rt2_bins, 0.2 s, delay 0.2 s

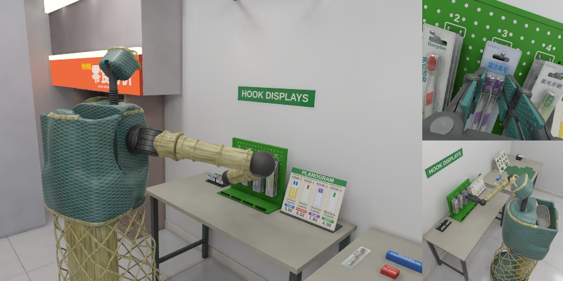R 715 -487 229, 96 -29 4, -29 -96 0, 31. Base. Camera -1027 -1177 798, 85 49 -21, 50 -86 2

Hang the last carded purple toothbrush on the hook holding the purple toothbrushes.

0 128 128 128 126 128 128 139 128 128 128
